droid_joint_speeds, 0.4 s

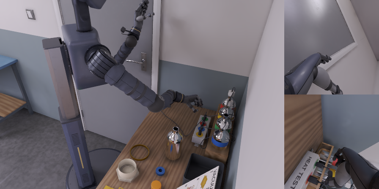R joints 44 18 -78 61 -27 -67 33, 671 -231 111, 39 -83 -40, 91 41 2, 21, tips 16 22 107, 17 72 107, 7 44 74, -10 40 64, -22 40 58. L joints 30 12 -40 133 -86 -56 142, 450 109 694, 69 -35 64, -2 -88 -47, 96, tips 15 12 123, 21 -106 124, 4 -106 125, -13 -107 122, -28 -104 102. Torso joints 796. Base. Camera -112 -1081 987, 33 75 -57, 92 -40 0

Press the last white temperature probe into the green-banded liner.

[0.00, 0.01, 0.01, 0.08, 0.02, -0.05, -0.05, 0.78, 0.000, 0.000, 0.000, 0.000, 0.000, 0.000, 0.000, 0.000, 0.000, 0.000, 0.000, 0.004, 0.002, 0.001, 0.000, 0.00, 0.00, 0.00, 0.00, 0.00, 0.00, 0.00, 0.00, 0.000, 0.000, 0.000, 0.000, 0.000, 0.000, 0.000, 0.000, 0.000, 0.000, 0.000, 0.000, 0.000, 0.000, 0.000, 0.000, 0.000, 0.000, 0.000]
